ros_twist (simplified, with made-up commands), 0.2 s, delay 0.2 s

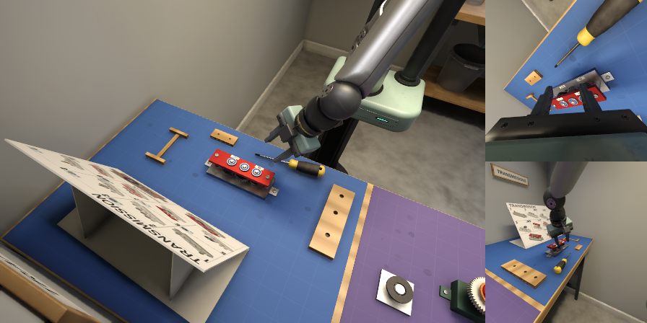R 512 -134 953, 6 -48 -88, 58 73 -36, 48. Camera 977 -17 1496, -56 -25 -79, -45 89 5

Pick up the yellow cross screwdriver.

twist: {linear: {x: -0.028, y: 0.062, z: -0.010}, angular: {x: -0.30, y: 0.72, z: 1.12}}
gripper: {position: 0.048}
